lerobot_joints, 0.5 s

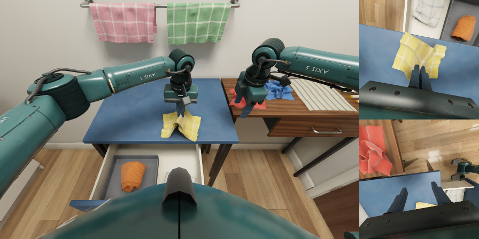R joints 90 46 -94 95 -94 82 135, 510 -227 286, 9 1 -100, -99 -7 -9, 61. L joints 80 7 -85 69 -100 90 59, 514 -5 250, -1 0 -100, 5 100 0, 3. Torso joints 365. Base. Head 0 48. Camera 108 0 666, 67 0 -74, 0 -100 0
{"right_j1.pos": 90.3, "right_j2.pos": 46.4, "right_j3.pos": -94.2, "right_j4.pos": 95.0, "right_j5.pos": -93.9, "right_j6.pos": 82.4, "right_j7.pos": 135.0, "right_grip.pos": 56, "left_j1.pos": 79.8, "left_j2.pos": 7.5, "left_j3.pos": -84.8, "left_j4.pos": 69.4, "left_j5.pos": -100.3, "left_j6.pos": 90.1, "left_j7.pos": 58.6, "left_grip.pos": 3, "t1.pos": 364.9, "forward.pos": 0.0, "left.pos": 0.0, "turn_left.pos": 0.0, "pan.pos": -0.1, "tilt.pos": 48.0}

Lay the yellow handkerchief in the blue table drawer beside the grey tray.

{"right_j1.pos": 90.2, "right_j2.pos": 46.4, "right_j3.pos": -94.2, "right_j4.pos": 95.0, "right_j5.pos": -93.9, "right_j6.pos": 82.3, "right_j7.pos": 135.0, "right_grip.pos": 56, "left_j1.pos": 84.1, "left_j2.pos": 7.9, "left_j3.pos": -82.2, "left_j4.pos": 71.2, "left_j5.pos": -97.4, "left_j6.pos": 94.6, "left_j7.pos": 61.8, "left_grip.pos": 5, "t1.pos": 364.9, "forward.pos": 0.0, "left.pos": 0.0, "turn_left.pos": 0.0, "pan.pos": -0.1, "tilt.pos": 48.0}
